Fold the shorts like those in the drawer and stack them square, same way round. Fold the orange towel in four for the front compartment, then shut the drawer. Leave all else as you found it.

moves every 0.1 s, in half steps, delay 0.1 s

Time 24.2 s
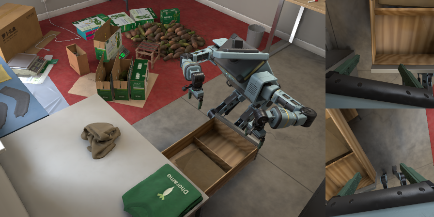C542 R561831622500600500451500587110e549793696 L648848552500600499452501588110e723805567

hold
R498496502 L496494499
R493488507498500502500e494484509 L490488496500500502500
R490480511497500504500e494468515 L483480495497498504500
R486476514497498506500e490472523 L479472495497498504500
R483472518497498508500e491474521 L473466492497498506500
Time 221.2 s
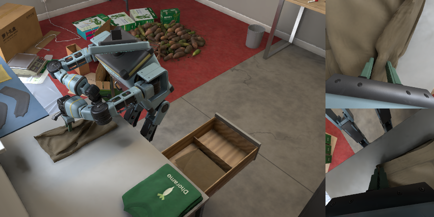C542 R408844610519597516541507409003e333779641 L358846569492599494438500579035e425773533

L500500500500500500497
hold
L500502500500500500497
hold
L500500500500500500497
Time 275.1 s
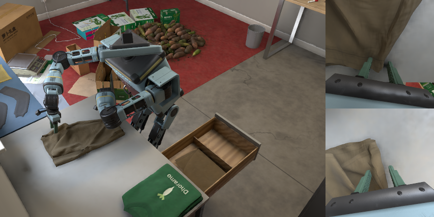C542 R336844567489598481437508577050e341768651 L419849597502600497454504589042e438774527

R500500500500500500497 L500502500502500500497
hold
L500504500500500500497
R500500500500500500497
L500502500500500500497
R500500500500500500497
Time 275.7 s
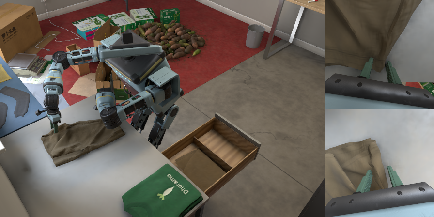C542 R336844567489598481437508577044e341768651 L419849597502600497454504589036e438774527

L500504500502500500497
R500500500500500500497
L500502500500500500497
R498500500500500500497
L500504502500500500497
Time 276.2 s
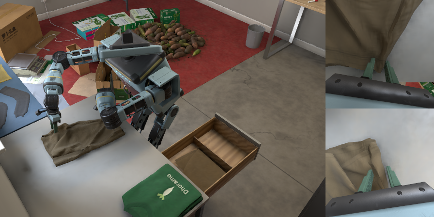C542 R336844567489598481437508577038e341768651 L419848597502600497454503589027e438774527

R500500500500500500497
L500504500500500500497
R500500500500500500497
L500504500500498500497
R500500500500500500497
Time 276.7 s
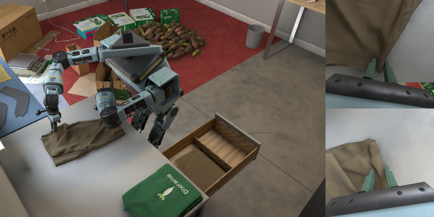C542 R336844567489598481437508577029e341768651 L419848597502600497455504589022e438774527

L500504502502500500497
R500500500500500500497
L500504500500500500497
R500500500500500500497
L500504500500500500497
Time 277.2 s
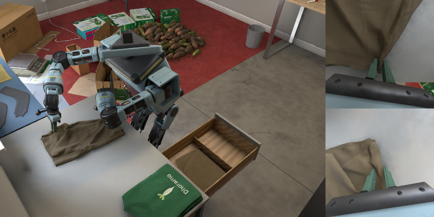C542 R336844567489598481437508577023e341768651 L419848597502600497454503589015e438774527

R500500500500500500497
L500504502502500500497
R498500500500500500497
L500504500500500500497
R500502500500500500497
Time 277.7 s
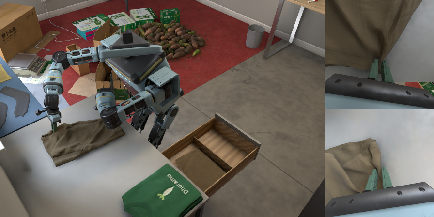C542 R336844567489598481437508577014e341768651 L419848597502600498454503589010e438774527

L500504500500500500497
R500500500500500500497
hold
R500500500500500500497
hold
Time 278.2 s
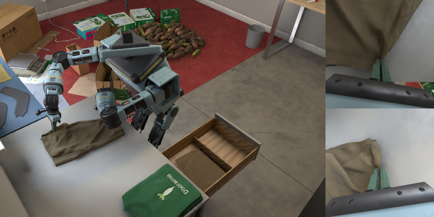C542 R336844567489598481437508577006e341768651 L419848597502600497454503589003e438774527

L500506500500500500508
hold
L500504500
R498500500500500500508
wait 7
R500500500500500500490 L500504500500500500490
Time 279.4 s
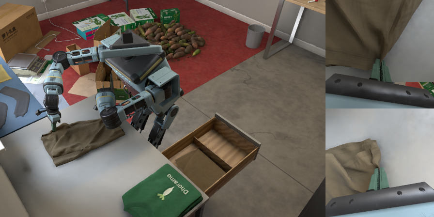C542 R336844567489598481437508577003e341768651 L419848597502600497454503589004e438774527

hold
hold
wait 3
R500498498 L502502498
R502492498498500498500 L502498498498498498500
R503486496496502497500 L503492496496498497500e495488503
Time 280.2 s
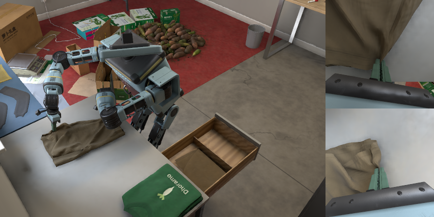C542 R336844567489598481437508577002e341768651 L420848597502600497454503589003e438774527

R503484494495502495500 L503488496496500497500e493484505
R505482493495500495500 L505486495497500495500
R505480493493500495500 L505484495495498495500
R506474491493502495500 L503480494495498495500
R506474491493502495500 L503478494495500495500
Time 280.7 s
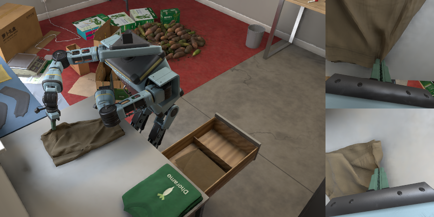C542 R337839565493597476438514577002e341767653 L420845596506600494453508588003e437771527

R508470487491500492500e499486508 L506476491493500495500
R511468483489502492500 L508474487491498494500
R514462478489502492500 L510472485491498492500
R518460475489502492500 L513472482491498491500
R519456469487502492500 L516472478489498490500
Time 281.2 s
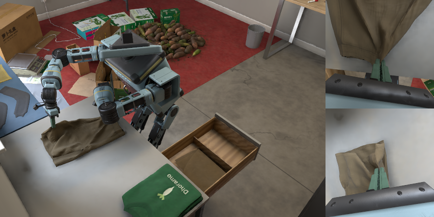C542 R340830561498595468440525576002e341765655 L422838593511599487453517587003e437766528

R520458467487504492500 L516472478487498492500
R521456467487504490500 L514470478487498492500
R521456467487502490500 L516470478489496490500
R520456467487502492500 L516472476489496490500
R521458467489504492500e502486486 L516472476489498492500
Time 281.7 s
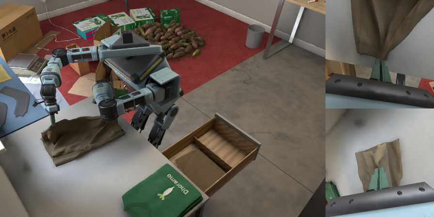C542 R346819552505590457445538574002e341763653 L426830587520596478452529583003e437761527

R524458465489504492500e503484482 L516474476491498492500
R524462461489502494500 L516476474491498492500
R527466458491502494500 L519480471493498493500
R527470456493502495500 L521482469495498493500
R530472454492502497500 L521484467497496495500
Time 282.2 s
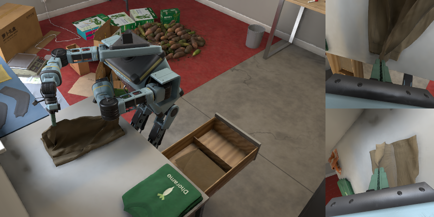C542 R352808542509586449450548572002e342760648 L431823580526592472453538580003e439756525

R530472454492502497500 L521486467497496495500
R532472454492502497500 L521486467497498495500e522480477
R530472454494502497500 L523486467497498495500e524464477
R529474456494502497500 L521486469497496495500e523456481
R527476458495502495500 L521486471e523468483
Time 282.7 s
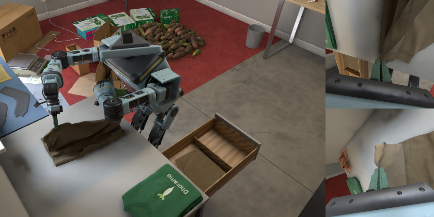C542 R360801529510582444452553570002e345759638 L437819571530590470452542578003e445751518

R524478461492502497500 L518488475499498496500e521484483
R522480465494502497500 L516490476499498496500e519492485
R521482471496500497500 L514490478497498495500
R519482473496500497500 L513490482
R516486476496502499500e511490482 L511492483498498498500
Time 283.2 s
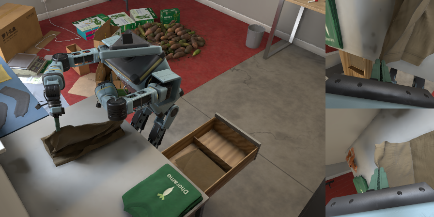C542 R366796520512580441455558568002e349757629 L441816564534589469452544576003e450746514

R513488480496502499500e511490483 L508492485498498498500
R511490483496500497500e508492487 L508494487
R508492487e506498491 L506496491
hold
R500496498 L500498498
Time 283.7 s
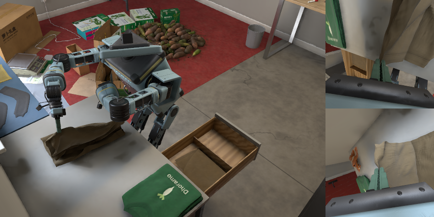C542 R369793515513578439456560567002e352756625 L443815561535588469452545575003e454745511

hold
hold
R500500500
hold
hold
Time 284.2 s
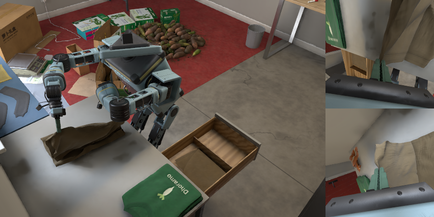C542 R369793515513578439456560567002e352756625 L443815561535588469452545575003e454745511

hold
hold
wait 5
R503496494 L505496497
R508492489 L508494491
R513488482498502502500 L511490483
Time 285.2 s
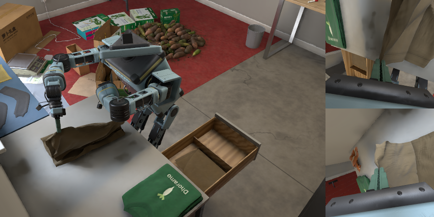C542 R369793515513578439456560567002e352755625 L444815561535588469452545575003e454745511

R516486478 L514486478
R518482475498502502500 L518484475
R521480471498502502500 L521484471e534470487
R523484469498502502500 L521486469e539462486
R523488467498502502500 L521490467e541472484
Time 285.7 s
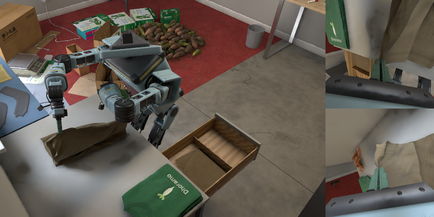C542 R373789509511577437456560567002e356753619 L448811555535588469452545575003e462741506

R524496465 L524498465502500500500e546490479
R522496463496502499500 L524502463
R521500467496502499500 L524506465502500500500
R519500473 L521504471502500500500
R516500478498502502500 L516502478
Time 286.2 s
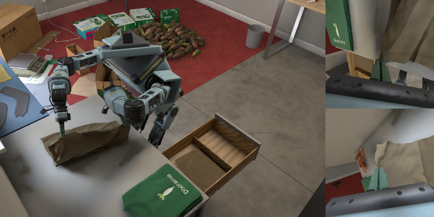C542 R379787499509576436457561566002e363753611 L454811545534589470452544576003e474738500

R511500483 L511502483500500502500
R505500493498500500500 L506502491
R500498498
hold
hold
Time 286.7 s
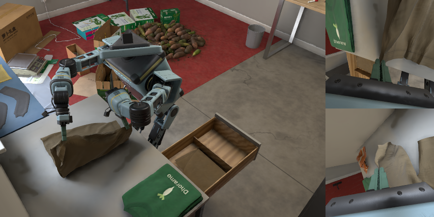C542 R382787496509575435457562566002e366753608 L456811542533590471452543576003e480739498

hold
hold
hold
hold
hold
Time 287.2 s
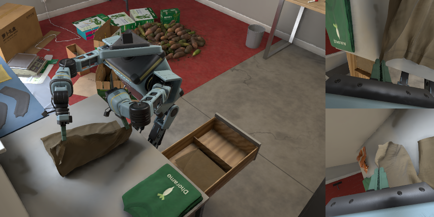C542 R382787496509575435457562566002e366753608 L456811542533590471452543576003e480739498

hold
hold
hold
hold
hold
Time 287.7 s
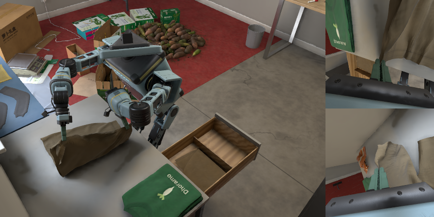C542 R382787496509575435457562566002e366753608 L456811542533590471452543576003e480739498

hold
hold
hold
hold
hold
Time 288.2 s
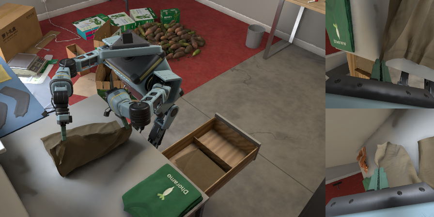C542 R382787496509575435457562566002e366753608 L456811542533590471452543576003e480739498

hold
hold
hold
hold
hold
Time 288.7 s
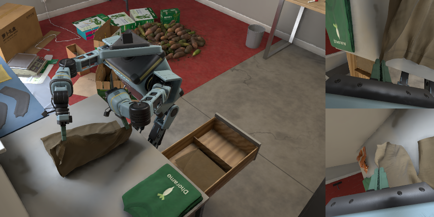C542 R382787496509575435457562566002e366753608 L456811542533590471452543576003e480739498

hold
hold
hold
hold
hold
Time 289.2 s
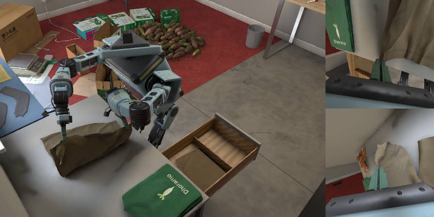C542 R382787496509575435457562566002e366753608 L456811542533590471452543576003e480739498

hold
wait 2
R497502504 L497500504
R494504509 L495502507
R492506513 L492504511
R490506515502498498500 L492506513
